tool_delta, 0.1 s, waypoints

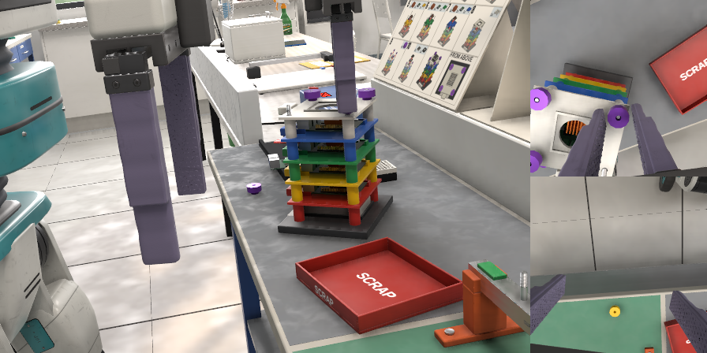R -87 171 476, 0 100 0, 4 0 100, 128. L 91 185 876, 0 100 0, -6 0 -100, 33. Base. Camera 379, -3 30 95, 99 11 0

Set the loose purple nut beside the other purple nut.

L500500501500500500488 B500500500
